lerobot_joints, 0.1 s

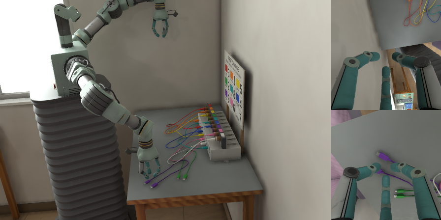R joints 58 93 -104 116 81 -54 20, 242 -499 47, 4 2 -100, 90 43 4, 23, tips 0 -20 147, 17 10 146, -17 10 146. L joints 129 10 -132 43 -84 123 -111, 599 176 527, 0 0 -100, 0 -100 0, 30, tips 0 23 147, 20 -11 147, -20 -11 147. Torso joints 443. Camera -118 -1737 902, 32 86 -39, 93 -37 -7
{"right_j1.pos": 57.8, "right_j2.pos": 93.1, "right_j3.pos": -104.2, "right_j4.pos": 116.1, "right_j5.pos": 80.7, "right_j6.pos": -53.6, "right_j7.pos": 20.4, "right_grip.pos": 17, "right_thumb_x.pos": 0.0, "right_thumb_y.pos": -20.2, "right_thumb_z.pos": 146.7, "right_index_x.pos": 16.7, "right_index_y.pos": 9.8, "right_index_z.pos": 146.3, "right_middle_x.pos": -16.9, "right_middle_y.pos": 9.9, "right_middle_z.pos": 146.3, "left_j1.pos": 128.8, "left_j2.pos": 10.4, "left_j3.pos": -131.8, "left_j4.pos": 43.0, "left_j5.pos": -84.0, "left_j6.pos": 122.5, "left_j7.pos": -110.5, "left_grip.pos": 21, "left_thumb_x.pos": 0.0, "left_thumb_y.pos": 22.8, "left_thumb_z.pos": 146.9, "left_index_x.pos": 19.6, "left_index_y.pos": -11.3, "left_index_z.pos": 146.7, "left_middle_x.pos": -19.9, "left_middle_y.pos": -11.5, "left_middle_z.pos": 146.6, "t1.pos": 443.5}

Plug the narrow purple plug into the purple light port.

{"right_j1.pos": 57.1, "right_j2.pos": 92.8, "right_j3.pos": -104.9, "right_j4.pos": 116.4, "right_j5.pos": 78.8, "right_j6.pos": -52.6, "right_j7.pos": 21.6, "right_grip.pos": 17, "right_thumb_x.pos": 0.0, "right_thumb_y.pos": -20.4, "right_thumb_z.pos": 146.8, "right_index_x.pos": 17.0, "right_index_y.pos": 10.0, "right_index_z.pos": 146.5, "right_middle_x.pos": -17.2, "right_middle_y.pos": 10.0, "right_middle_z.pos": 146.4, "left_j1.pos": 128.8, "left_j2.pos": 10.4, "left_j3.pos": -131.8, "left_j4.pos": 42.9, "left_j5.pos": -84.1, "left_j6.pos": 122.6, "left_j7.pos": -110.6, "left_grip.pos": 21, "left_thumb_x.pos": 0.0, "left_thumb_y.pos": 23.0, "left_thumb_z.pos": 146.5, "left_index_x.pos": 20.2, "left_index_y.pos": -11.8, "left_index_z.pos": 146.7, "left_middle_x.pos": -20.1, "left_middle_y.pos": -11.8, "left_middle_z.pos": 146.7, "t1.pos": 443.5}
